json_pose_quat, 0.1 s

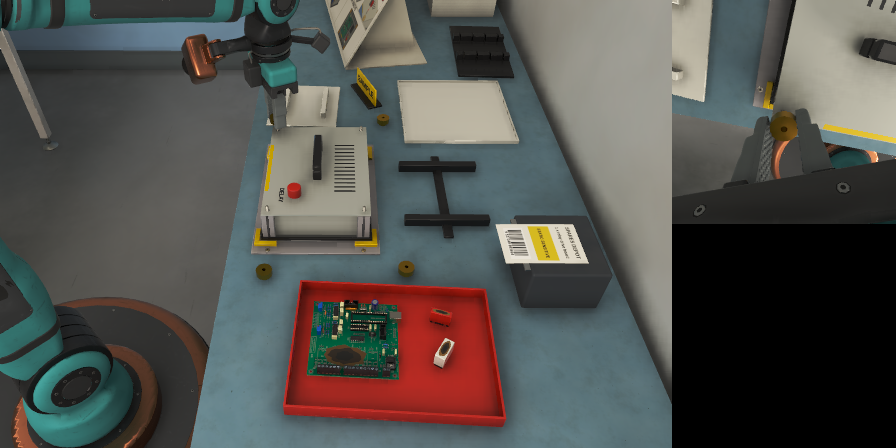R 381 373 88, 0 0 -100, 53 -85 0, 23. Camera 582 -466 671, -8 70 -70, 99 11 0
{"arm": {"position": [0.381, 0.373, 0.088], "rotation": [0.000, -0.961, -0.276, 0.000], "gripper": 0.023}}

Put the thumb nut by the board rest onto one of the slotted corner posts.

{"arm": {"position": [0.381, 0.373, 0.087], "rotation": [0.000, -0.962, -0.274, 0.000], "gripper": 0.000}}
